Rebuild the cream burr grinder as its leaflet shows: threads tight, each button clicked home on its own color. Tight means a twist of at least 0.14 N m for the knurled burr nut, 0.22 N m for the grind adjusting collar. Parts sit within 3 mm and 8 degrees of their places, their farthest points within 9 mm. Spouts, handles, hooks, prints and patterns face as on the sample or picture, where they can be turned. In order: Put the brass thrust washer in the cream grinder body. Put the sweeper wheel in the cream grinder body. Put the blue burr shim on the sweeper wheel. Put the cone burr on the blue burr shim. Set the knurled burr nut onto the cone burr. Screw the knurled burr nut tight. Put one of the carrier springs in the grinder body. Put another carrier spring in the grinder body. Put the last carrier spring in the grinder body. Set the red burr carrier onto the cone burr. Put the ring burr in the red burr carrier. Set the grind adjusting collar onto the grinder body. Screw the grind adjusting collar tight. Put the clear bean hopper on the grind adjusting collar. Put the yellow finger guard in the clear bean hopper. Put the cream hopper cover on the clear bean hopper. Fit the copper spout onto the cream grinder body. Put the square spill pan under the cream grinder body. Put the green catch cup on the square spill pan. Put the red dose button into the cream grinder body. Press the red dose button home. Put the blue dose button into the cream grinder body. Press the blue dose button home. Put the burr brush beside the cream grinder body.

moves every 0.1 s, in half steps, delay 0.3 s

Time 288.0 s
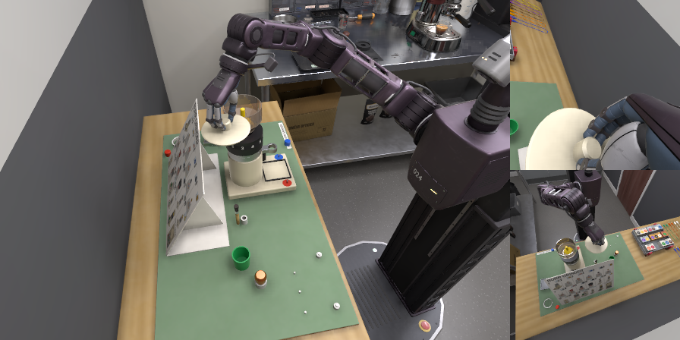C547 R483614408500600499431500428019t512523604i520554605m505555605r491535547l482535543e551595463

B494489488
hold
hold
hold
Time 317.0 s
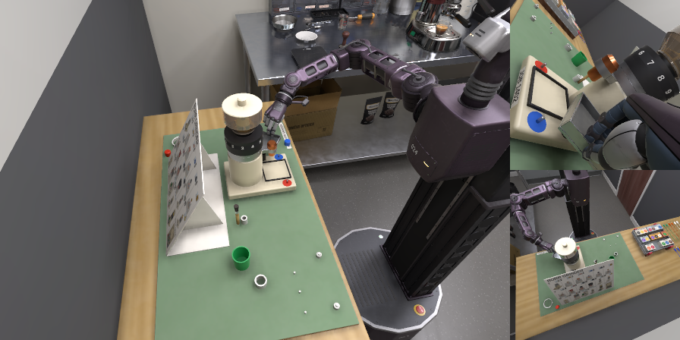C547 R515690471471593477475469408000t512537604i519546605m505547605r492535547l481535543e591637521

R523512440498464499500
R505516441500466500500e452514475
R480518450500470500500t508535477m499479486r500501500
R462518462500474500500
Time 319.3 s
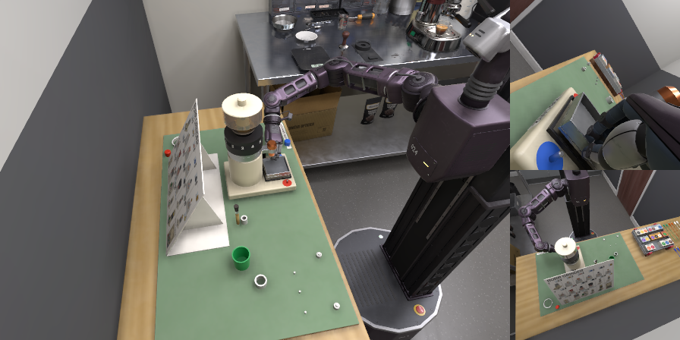C547 R513700453484592464521467408000t512537604i519546605m505547605r492536547l481535543e572647508

hold
Rt505526486i497485493m499484490
Rt501508497i499495498m500495498
Rt500499500i498501500m500501500
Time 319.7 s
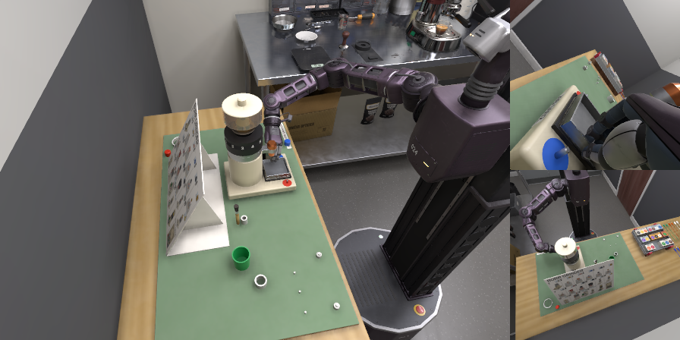C547 R513702453484592464521467408000t512537604i519546605m505547605r492536547l481535543e572648508

Rt500497500i497504500m500503500
Rt500493500i500505500m499505500
Rt501489500i500507499m500506499r500500503l500500502
Rt501487501m500505499r500499503l501498504
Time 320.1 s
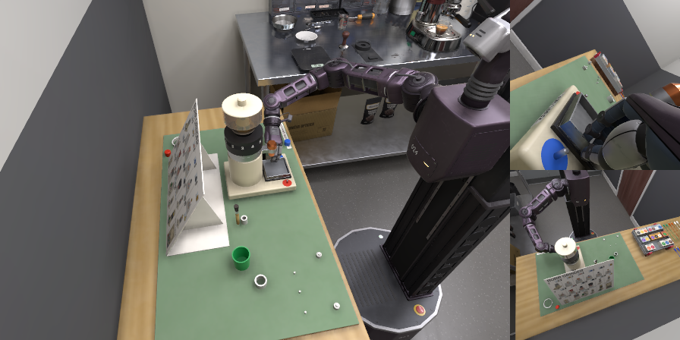C547 R513702453484592464521467408000t512536604i520548606m505549606r492536547l481535543e572648508

Rt500494500i500501500m500501499r500498506l501498505
Rt500499500m500498500r500499503l500499503
R502498496r500500503l500500502
R502496496r500500502
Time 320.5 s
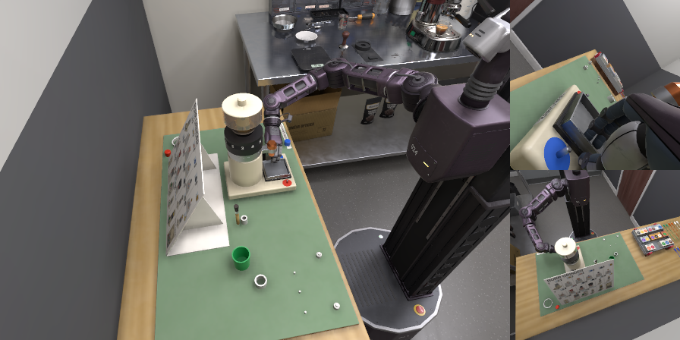C547 R513702453484592464521467408017t513525604i520555605m505555605r492535550l482534546e572648508

Rl500500501
R503492497l500500501
R503480497r500500501
R501470498r500499501l501499501
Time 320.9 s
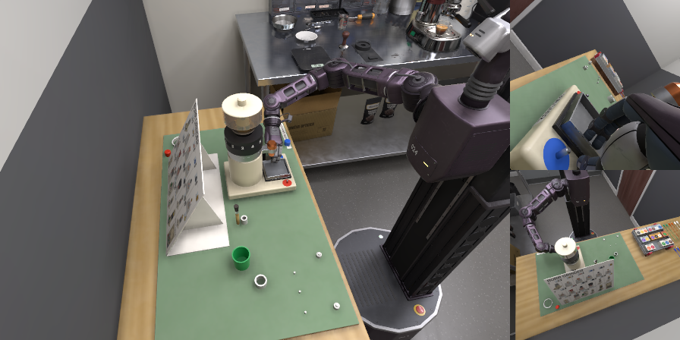C547 R513702453484592464521467408014t513526604i520553605m505553605r492535554l482534548e572648508

R501478498
R501490498
hold
hold
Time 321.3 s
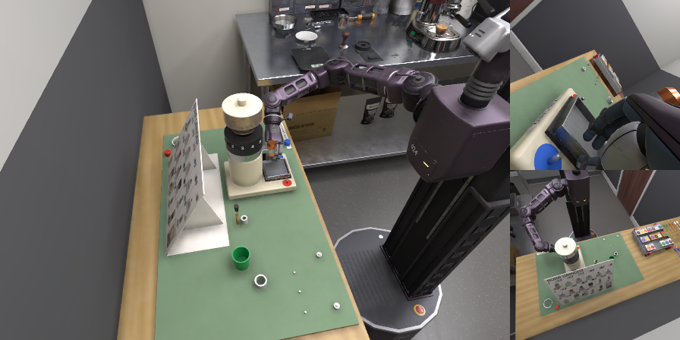C547 R513698453484592464521467408014t513526604i520553605m505553605r492534555l482533550e572646509

hold
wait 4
R520484498t500492500i500507500m500508500
R538466497t500481500i500519500m500520500
R549450486t500478500i500522500m500523500
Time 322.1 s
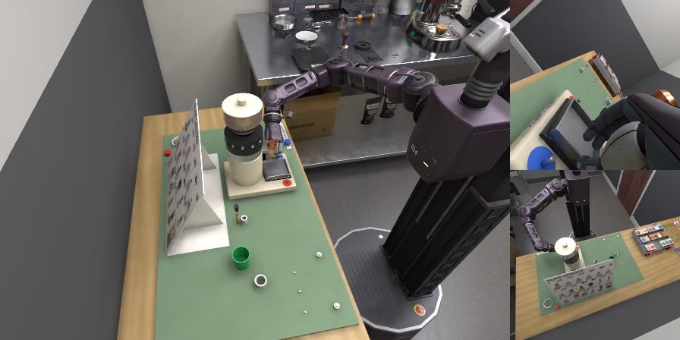C547 R513698453484592464521467408014t513526604i520553605m505553605r492534555l482533550e572646509

R547446470
R538450447
R527458427m500502500e493484497
R513466408e474488485
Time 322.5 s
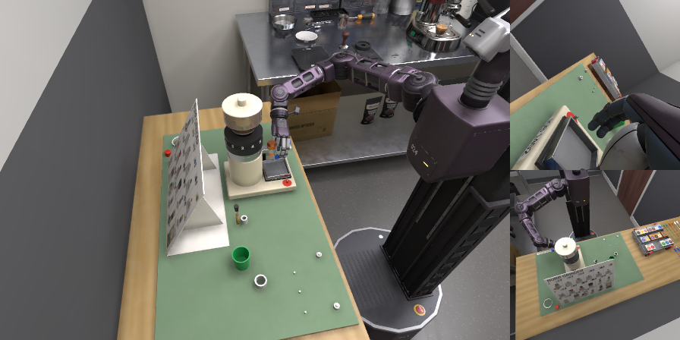C547 R521689450484592464521468408056t513505604i520574606m505575605r492533555l482533550e578642514

R501474396
R491482388
R485486387
R482492390499504497500
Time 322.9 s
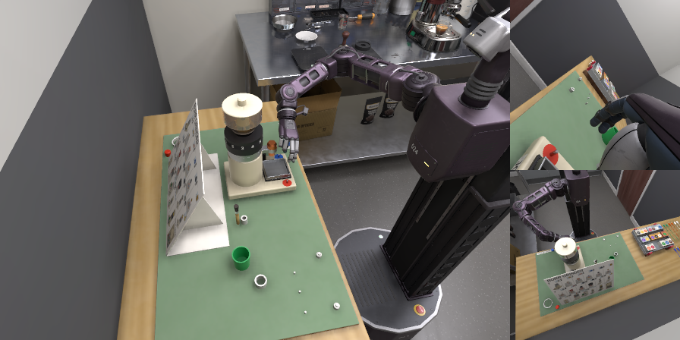C547 R525682433484592464521468408061t513502604i520576605m505577605r492533555l482533550e574640511

R479496397498508495500e443496439
R480498413495516487500
R482498425493524480500
R484500436492528477500
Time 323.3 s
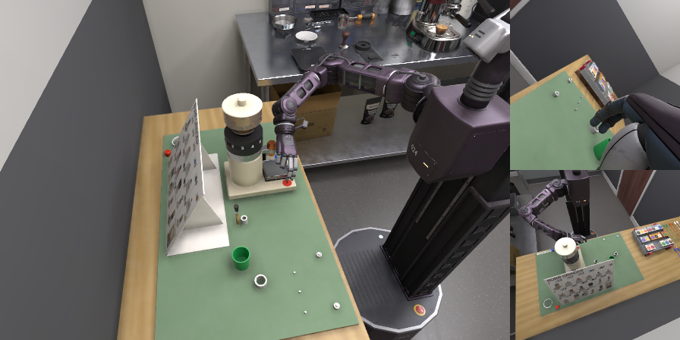C547 R521681412486592464518467407061t513502604i520576605m505577605r492533555l482533550e561640499

R483500443492530477500
R483500447493530475500
R483500449493532475500
R485502452493530475500
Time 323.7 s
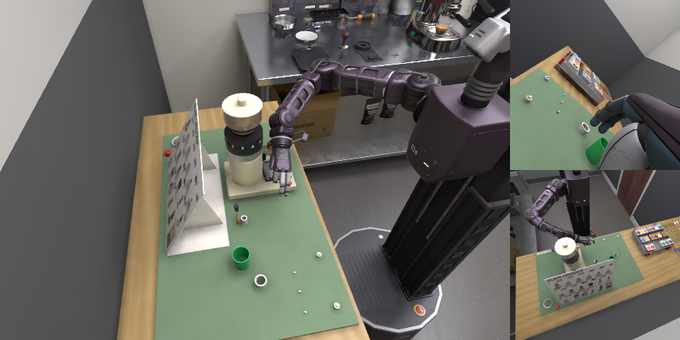C547 R517681398493592462496461408061t513502604i520576605m505577605r492533555l482533550e555639490

R485500454492530477500e479474463
R484500456491530475500e480468461
R484502456491530475500e480464459
R483502458493530475500e482466455
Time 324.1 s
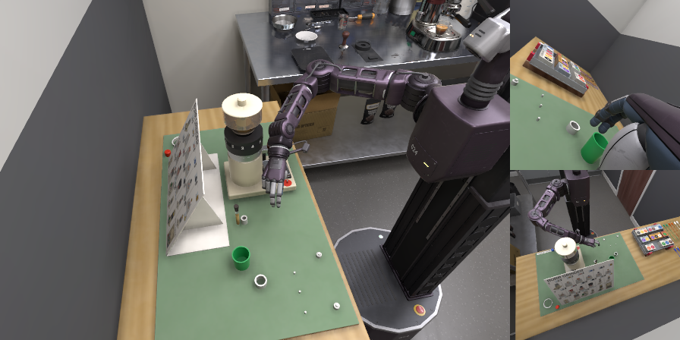C547 R513681388501591458470460414061t513502604i520576605m505577605r492533555l482533550e550636483

R483504458493530475500e483460447
R482502460493530475500e485454444
R480502461495530476500
R480502461494530478500
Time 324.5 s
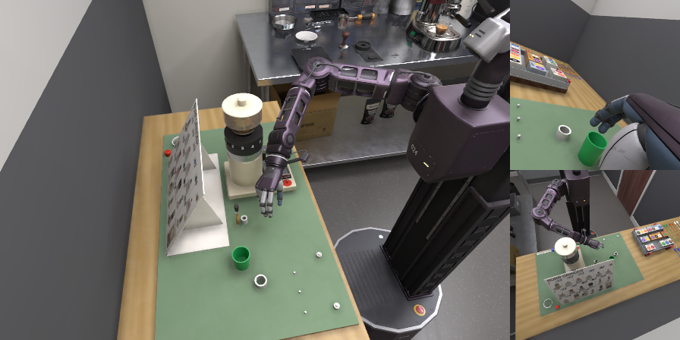C547 R510682380508587451446463425061t513502604i520576605m505577605r492533555l482533550e546629474

R478504460492530477500
R476504459493530475500
R476506459493530475500e496478433
R473506460493530475500
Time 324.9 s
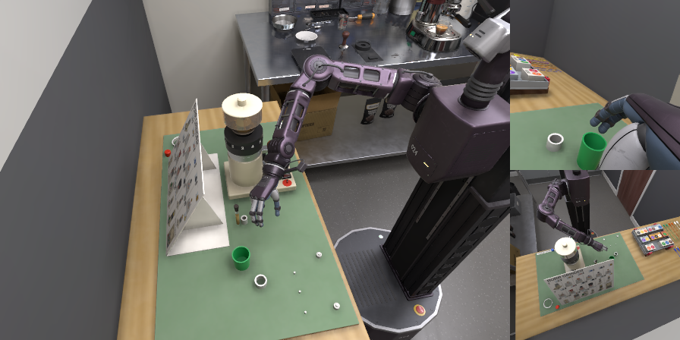C547 R505682372512583445426471440061t513502604i520576605m505577605r492533555l482533550e544622462

R471508461493530475500
R466510464493530475500
R461512464492530477500
R456512466492528477500
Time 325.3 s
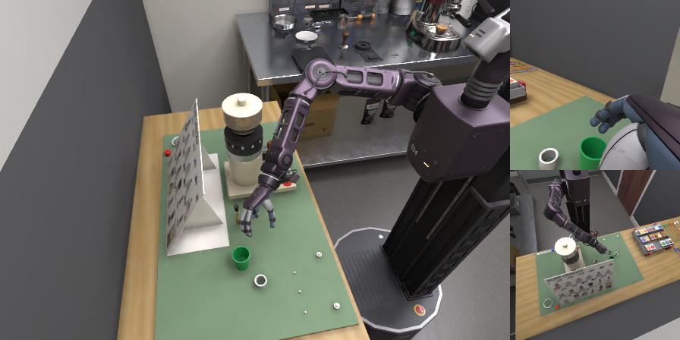C547 R498684363514577438409485460061t513502604i520576605m505577605r492533555l482533550e543620449

R453514471494526478500
R464518482496520485500
R480522491499512493500
R493516497
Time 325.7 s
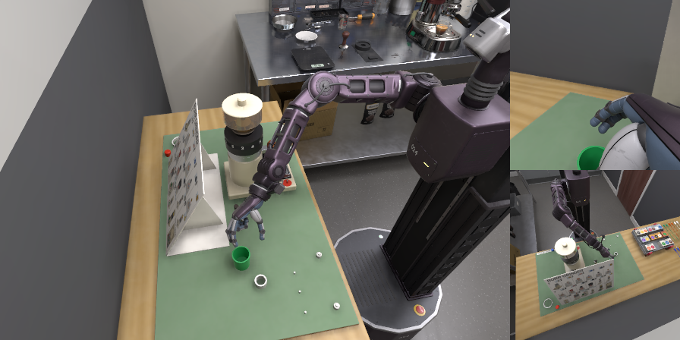C547 R489687357514571431402499478061t513502604i520576605m505577605r492533555l482533550e544624438

R498508499
hold
R503500499
hold
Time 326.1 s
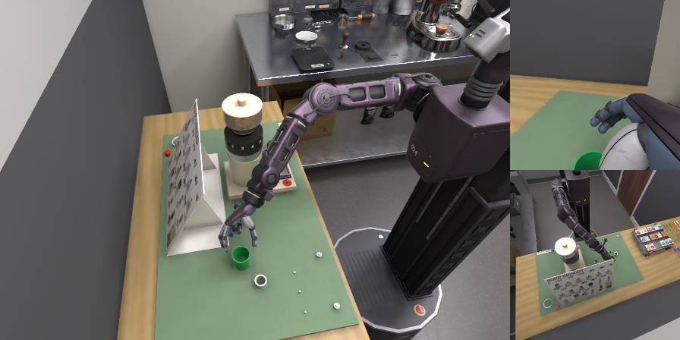C547 R487690356513571431402500482061t513502604i520576605m505577605r492533555l482533550e544628435

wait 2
R503518499
R504538502
R504554502
R502552501
R503542499
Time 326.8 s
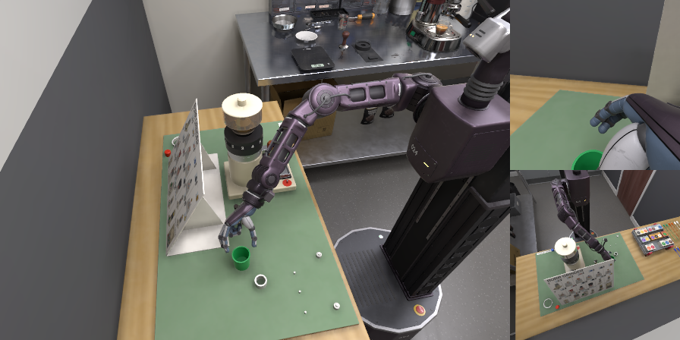C547 R487693356513571431402500482061t513502604i520576605m505577605r492533555l482533550e544631434

R503530499
R503516499
hold
hold
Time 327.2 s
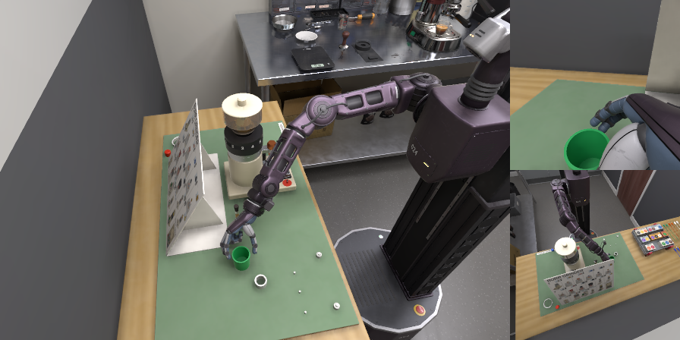C547 R487702357513571431402500482061t513502604i520576605m505577605r492533555l482533550e544640434

hold
Rt500506500i500495500m500495500
hold
Rt500506500i500495500m500495500
Rt500505500i500495500m500495500
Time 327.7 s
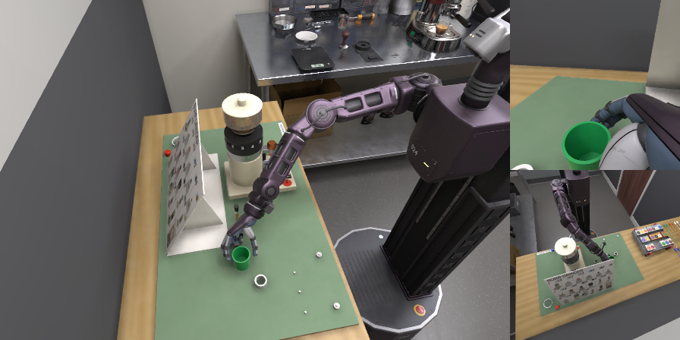C547 R487703357513571431402500482059t513503604i520575605m505576605r492533555l482533550e545641434

Rt500505500i500495500m500495500
Rt500505500i500495500m500495500
Rt500499500i500501500m500495500
Rt500504500i500498500m500499500
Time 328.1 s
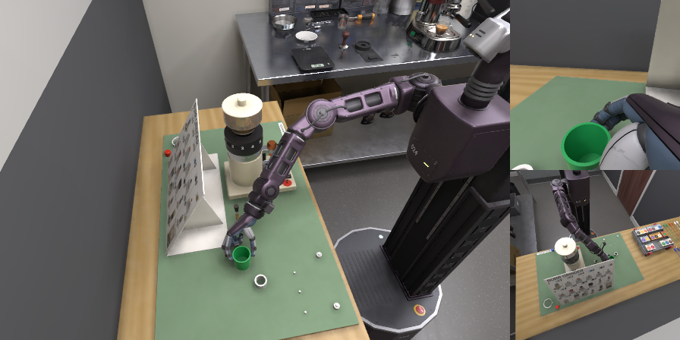C547 R487703357513571431402500482047t513509604i520569605m505569605r492533555l482533550e545641434

Rt500510500i499496500m500497499r500501498l500500499
Rt501515499i499494500m500496499r500500497l500500498
Rt501513499m500495499
Rt501513498i500493499m500493498r500500498l501500498
Rr500500498l501500498
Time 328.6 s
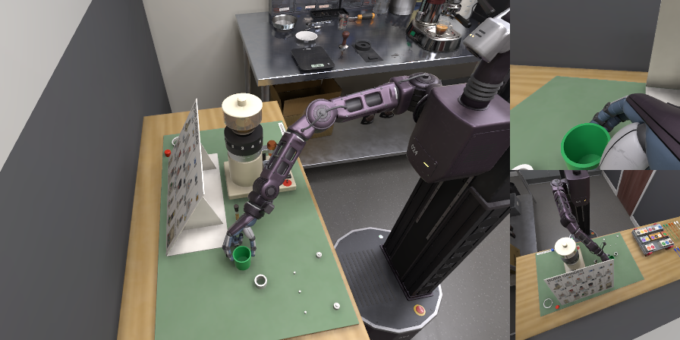C547 R487703357513571431402500482045t513510605i520569606m505568606r492534554l482533549e545641434

Rr500500498
hold
Rm500494499r500500498l500500498
R501498498
hold
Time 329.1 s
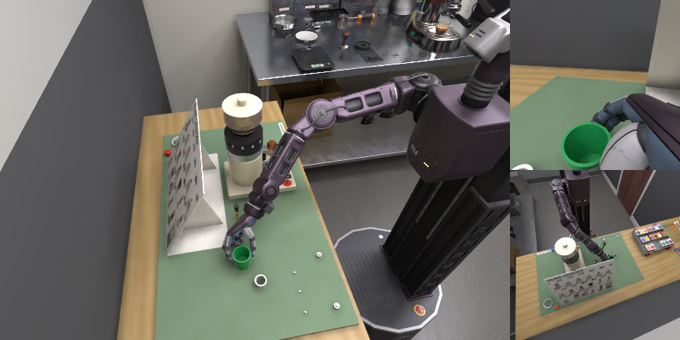C547 R487703357513571431402500482044t513510604i520568605m505567605r492534550l483533546e545641434

Rr499501498l500501499
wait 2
Re501510509
Rr500501499l500501499
Re500514511
Re500514511
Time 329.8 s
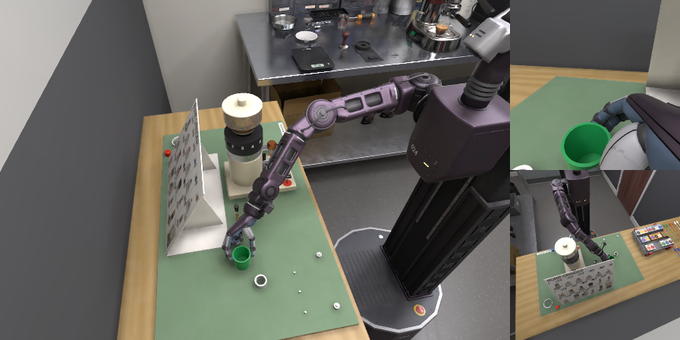C547 R487703356513571431402500482045t513511604i520568605m505567605r491534548l482534544e545641434

Re501518513
Re502526516
Re505534519
Re508540521
